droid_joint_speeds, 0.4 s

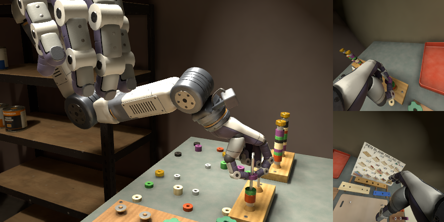R joints 79 6 -67 80 -140 94 -118, 633 53 356, 0 0 -100, 100 0 0, 96, tips 15 -12 123, 21 106 124, 4 106 125, -13 107 122, -28 104 102. L joints 12 18 10 92 -9 -76 64, 566 458 87, 26 -10 -96, -36 -93 0, 8, tips 18 -30 106, 18 -63 108, 7 -45 63, -10 -43 56, -22 -42 51. Torso joints 856. Camera 870 -72 387, -70 67 -25, 69 72 0

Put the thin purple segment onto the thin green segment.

[0.00, 0.00, 0.00, 0.01, 0.00, 0.00, 0.00, 0.00, 0.000, 0.000, 0.000, 0.000, 0.000, 0.000, 0.000, 0.000, 0.000, 0.000, 0.000, 0.000, 0.000, 0.000, 0.000, -0.09, -0.05, 0.05, -0.06, 0.00, 0.26, 0.09, 1.00, 0.000, 0.000, 0.000, 0.000, 0.001, -0.004, 0.000, 0.000, 0.000, 0.000, 0.000, 0.000, 0.000, 0.000, 0.000, 0.000]
